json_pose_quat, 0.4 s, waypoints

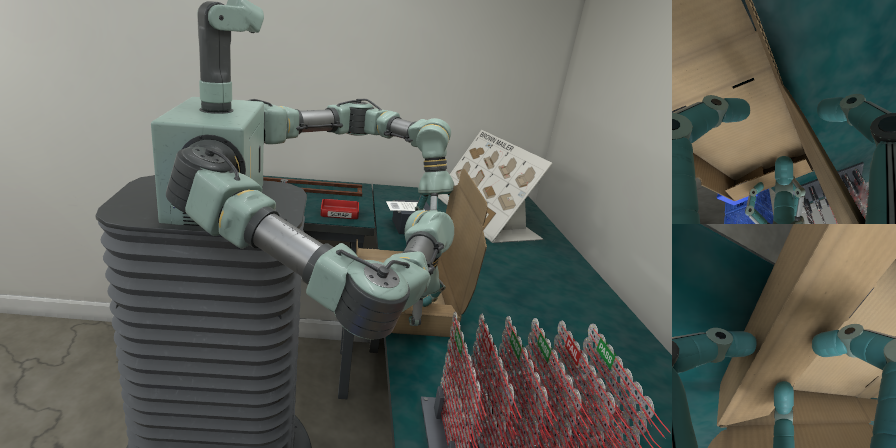R 471 -93 49, 2 30 -95, 5 95 30, 50, tips 0 -33 134, 28 17 133, -29 16 132. L 566 169 141, 15 -27 -95, 98 19 10, 65, tips 0 40 144, 35 -20 143, -35 -20 143. Base. Camera 267 -1028 661, 2 91 -41, 100 1 7
{"right": {"position": [0.471, -0.093, 0.049], "rotation": [0.005, 0.025, 0.988, 0.150], "gripper": 0.050, "thumb": [0.000, -0.033, 0.134], "index": [0.028, 0.017, 0.133], "middle": [-0.029, 0.016, 0.132]}, "left": {"position": [0.566, 0.169, 0.141], "rotation": [0.145, 0.634, 0.758, -0.054], "gripper": 0.065, "thumb": [0.000, 0.040, 0.144], "index": [0.035, -0.020, 0.143], "middle": [-0.035, -0.020, 0.143]}, "base": [0.000, 0.000, 0.000]}

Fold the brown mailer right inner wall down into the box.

{"right": {"position": [0.469, -0.095, 0.022], "rotation": [0.003, 0.023, 1.000, 0.006], "gripper": 0.045, "thumb": [0.000, -0.037, 0.138], "index": [0.024, 0.014, 0.132], "middle": [-0.024, 0.014, 0.133]}, "left": {"position": [0.579, 0.166, 0.139], "rotation": [0.142, 0.635, 0.758, -0.052], "gripper": 0.069, "thumb": [0.000, 0.040, 0.143], "index": [0.038, -0.021, 0.145], "middle": [-0.037, -0.021, 0.145]}}
